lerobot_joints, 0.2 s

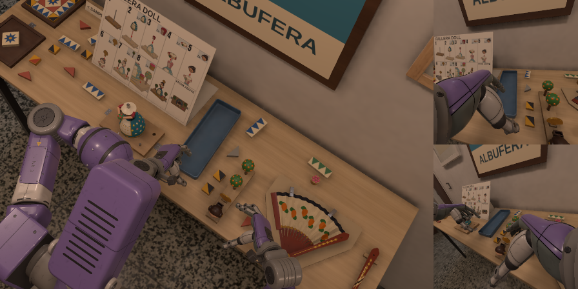R joints 56 52 4 124 -88 80 -139, 441 -171 156, -18 68 -71, 97 26 0, 96, tips 15 -12 123, 21 106 124, 4 106 125, -13 107 122. L joints 124 39 -83 132 48 -94 126, 506 41 139, 27 -39 -88, -88 -47 -6, 52, tips 15 -1 124, 15 -92 125, 6 -44 75, -10 -40 66. Torso joints 343. Base. Camera 65 -292 1383, 40 22 -89, 58 -81 6
{"right_j1.pos": 55.6, "right_j2.pos": 52.2, "right_j3.pos": 3.5, "right_j4.pos": 124.1, "right_j5.pos": -87.6, "right_j6.pos": 80.4, "right_j7.pos": -138.7, "right_grip.pos": 100, "right_thumb_x.pos": 14.9, "right_thumb_y.pos": -12.1, "right_thumb_z.pos": 123.1, "right_index_x.pos": 21.1, "right_index_y.pos": 105.7, "right_index_z.pos": 124.2, "right_middle_x.pos": 4.0, "right_middle_y.pos": 106.3, "right_middle_z.pos": 125.3, "right_ring_x.pos": -12.5, "right_ring_y.pos": 106.7, "right_ring_z.pos": 121.6, "left_j1.pos": 124.1, "left_j2.pos": 39.1, "left_j3.pos": -83.0, "left_j4.pos": 131.5, "left_j5.pos": 48.2, "left_j6.pos": -94.0, "left_j7.pos": 125.9, "left_grip.pos": 54, "left_thumb_x.pos": 15.5, "left_thumb_y.pos": -0.5, "left_thumb_z.pos": 124.2, "left_index_x.pos": 15.3, "left_index_y.pos": -91.8, "left_index_z.pos": 125.3, "left_middle_x.pos": 6.2, "left_middle_y.pos": -43.7, "left_middle_z.pos": 74.8, "left_ring_x.pos": -9.9, "left_ring_y.pos": -40.4, "left_ring_z.pos": 65.9, "t1.pos": 343.3, "forward.pos": 0.0, "left.pos": 0.0, "turn_left.pos": 0.0}

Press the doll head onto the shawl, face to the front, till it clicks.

{"right_j1.pos": 55.3, "right_j2.pos": 52.1, "right_j3.pos": 3.6, "right_j4.pos": 124.1, "right_j5.pos": -87.6, "right_j6.pos": 80.3, "right_j7.pos": -138.8, "right_grip.pos": 100, "right_thumb_x.pos": 14.9, "right_thumb_y.pos": -12.0, "right_thumb_z.pos": 123.1, "right_index_x.pos": 21.1, "right_index_y.pos": 105.6, "right_index_z.pos": 124.3, "right_middle_x.pos": 3.9, "right_middle_y.pos": 106.3, "right_middle_z.pos": 125.3, "right_ring_x.pos": -12.6, "right_ring_y.pos": 106.7, "right_ring_z.pos": 121.6, "left_j1.pos": 120.3, "left_j2.pos": 30.3, "left_j3.pos": -85.5, "left_j4.pos": 133.2, "left_j5.pos": 41.1, "left_j6.pos": -100.9, "left_j7.pos": 140.7, "left_grip.pos": 48, "left_thumb_x.pos": 15.5, "left_thumb_y.pos": -3.5, "left_thumb_z.pos": 124.2, "left_index_x.pos": 15.3, "left_index_y.pos": -89.8, "left_index_z.pos": 125.3, "left_middle_x.pos": 6.2, "left_middle_y.pos": -43.7, "left_middle_z.pos": 73.8, "left_ring_x.pos": -9.9, "left_ring_y.pos": -39.4, "left_ring_z.pos": 65.9, "t1.pos": 344.3, "forward.pos": 0.0, "left.pos": 0.0, "turn_left.pos": 0.0}
